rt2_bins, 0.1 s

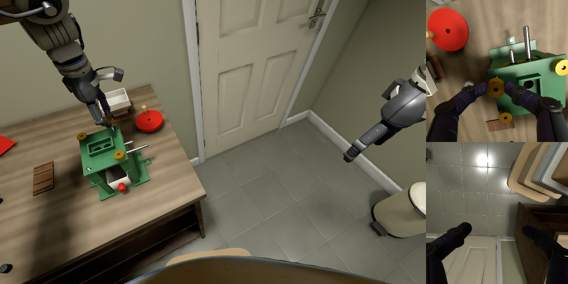R 270 -337 256, 0 0 -100, -35 94 0, 69, tips 0 -43 146, 0 42 147. L 487 226 185, 0 0 -100, -99 -17 0, 17, tips 0 16 145, 0 -18 146. Base. Camera 91 -11 571, 59 -7 -80, -13 -99 0

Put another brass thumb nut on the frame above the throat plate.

0 128 128 128 128 128 128 116 128 128 128 128 128 128 128 128 128 128 128 128 250 128 128 128 128 128 128 128 128 128
